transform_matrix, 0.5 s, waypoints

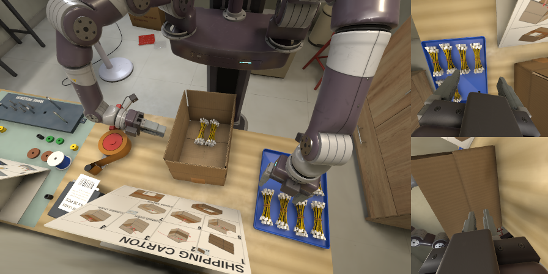R 405 -184 97, -2 94 -33, -2 -33 -94, 20. L 549 217 152, 11 -3 -99, -31 -95 0, 86. Base. Camera 710 46 680, -47 -11 -88, -20 98 -1
right matrix: 1.000 -0.022 -0.021 0.405 0.013 -0.332 0.943 -0.184 -0.027 -0.943 -0.332 0.097; gripper: 0.020
left matrix: 0.944 -0.311 0.111 0.549 -0.310 -0.950 -0.032 0.217 0.116 -0.005 -0.993 0.152; gripper: 0.086
base: 0.000 0.000 0.000

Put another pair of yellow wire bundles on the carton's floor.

right matrix: 1.000 -0.021 -0.022 0.404 0.014 -0.332 0.943 -0.184 -0.028 -0.943 -0.331 0.097
left matrix: 0.988 -0.053 0.142 0.576 -0.053 -0.999 -0.004 0.246 0.142 -0.003 -0.990 0.113
